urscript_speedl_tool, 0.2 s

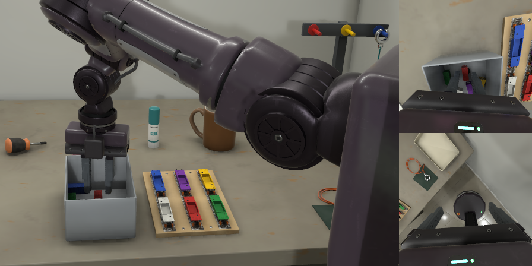R 475 324 867, 0 100 0, 87 0 -48, 110. L -160 550 1045, 0 100 0, 100 0 -3, 28. Camera 588, 2 38 92, 100 -6 0

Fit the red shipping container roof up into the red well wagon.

speedl(in_tool([0.000, 0.000, 0.000, 0.00, 0.00, 0.00]), a=5) # right
rq_move(0) # right
speedl(in_tool([-0.002, 0.000, 0.019, 0.00, 0.00, -0.76]), a=5) # left
rq_move(190) # left
